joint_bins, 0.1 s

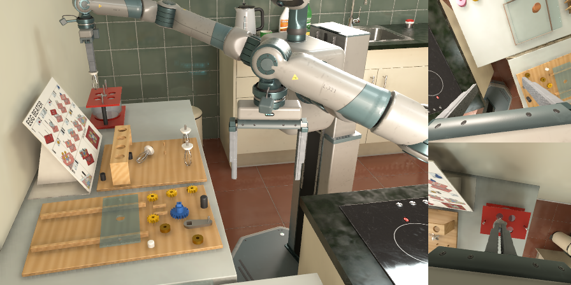R joints 116 54 -107 59 -79 101 17, 661 -572 246, 0 0 -100, -22 -97 0, 7. L joints 130 80 -101 118 110 -111 107, 413 474 264, 0 0 -100, 91 -42 0, 128. Torso joints 663. Base. Camera 807 1164 743, -33 -83 -46, -93 37 -1

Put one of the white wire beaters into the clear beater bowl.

125 129 128 131 128 125 129 1 128 128 128 128 128 128 128 255 128 128 128 128
